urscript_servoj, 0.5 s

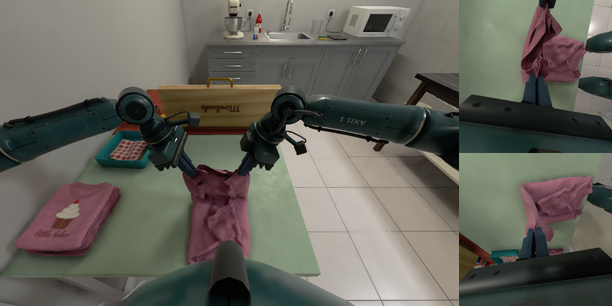R joints 86 36 -87 107 -86 70 -25, 431 -38 987, 0 38 -93, -100 -8 -4, 4. L joints 78 46 -78 110 93 -77 -32, 431 105 986, 1 -37 -93, -100 7 -4, 3. Torso joints 415. Base. Head 0 43. Camera 112 0 1348, 73 0 -68, 0 -100 0
servoj([1.5059, 0.6204, -1.5257, 1.8606, -1.4932, 1.2266, -0.4385]) # right
rq_move(246) # right
servoj([1.3665, 0.8040, -1.3570, 1.9210, 1.6279, -1.3354, -0.5672]) # left
rq_move(247) # left
set_torso([0.415])
set_base([0.000, 0.000, 0.0000])
set_head([-0.0013, 0.7517])

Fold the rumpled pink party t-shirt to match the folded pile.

servoj([1.4706, 0.6702, -1.5544, 2.0370, -1.5837, 1.1852, -0.4649]) # right
servoj([1.3200, 0.8757, -1.3814, 2.0962, 1.5718, -1.2885, -0.6331]) # left
